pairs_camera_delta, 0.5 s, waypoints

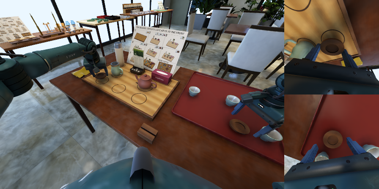R 421 113 427, 0 74 67, -18 -66 73, 94. L -265 -129 670, -6 45 89, -98 12 -13, 70. Base. Head 0 43. Camera 1178, 0 -73 -68

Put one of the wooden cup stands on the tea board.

R: position x=+0 y=+0 z=+0 | L: position x=+1 y=+19 z=+20 grip=-10 | base forward=+0 left=+0 turn_left=+0.0 | head pan=-0.2 tilt=-0.1
